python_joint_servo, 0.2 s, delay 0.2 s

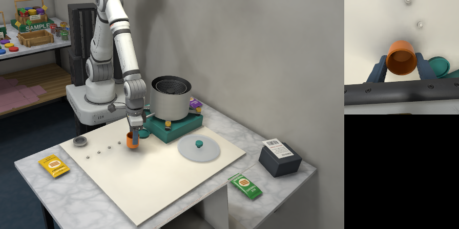R joints 2 18 122 0 40 -78, 487 -14 71, 0 0 -100, -97 24 0, 51. Torso joints 415. Base. Camera 1428 -464 872, -70 46 -55, 50 86 9
arm.servo_j([0.032, 0.315, 2.130, -0.001, 0.696, -1.361])
arm.gripper.move(0.051)
torso.move(0.415)
base.move(0.000, 0.000, 0.000)

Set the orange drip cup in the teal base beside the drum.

arm.servo_j([-0.002, 0.210, 2.294, 0.005, 0.645, -1.447])
arm.gripper.move(0.045)
